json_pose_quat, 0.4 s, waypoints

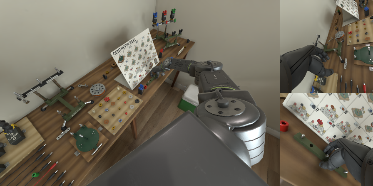R 555 -486 833, 0 0 -100, 95 31 0, 29, tips 12 18 105, 20 60 105, 5 60 105, -9 34 55, -18 33 50. L 433 288 1094, 0 0 -100, -88 48 0, 30, tips 12 -18 105, 20 -60 105, 5 -61 105, -8 -34 55, -18 -33 50. Base. Head -34 54. Camera 114 -41 1460, 48 -33 -81, -56 -83 0
{"right": {"position": [0.555, -0.486, 0.833], "rotation": [0.001, -0.586, -0.810, 0.002], "gripper": 0.029, "thumb": [0.012, 0.018, 0.105], "index": [0.020, 0.060, 0.105], "middle": [0.005, 0.060, 0.105], "ring": [-0.009, 0.034, 0.055], "little": [-0.018, 0.033, 0.050]}, "left": {"position": [0.433, 0.288, 1.094], "rotation": [0.001, -0.510, 0.860, 0.001], "gripper": 0.030, "thumb": [0.012, -0.018, 0.105], "index": [0.020, -0.060, 0.105], "middle": [0.005, -0.061, 0.105], "ring": [-0.008, -0.034, 0.055], "little": [-0.018, -0.033, 0.050]}, "base": [0.000, 0.000, 0.000], "head": [-0.593, 0.949]}

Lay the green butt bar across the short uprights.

{"right": {"rotation": [0.001, -0.586, -0.811, 0.002], "gripper": 0.018, "thumb": [0.012, 0.024, 0.105], "index": [0.020, 0.055, 0.105], "middle": [0.005, 0.055, 0.105], "ring": [-0.008, 0.034, 0.055]}, "left": {"position": [0.432, 0.288, 1.094], "thumb": [0.012, -0.017, 0.105], "middle": [0.004, -0.060, 0.105], "little": [-0.017, -0.033, 0.049]}, "head": [-0.595, 0.948]}
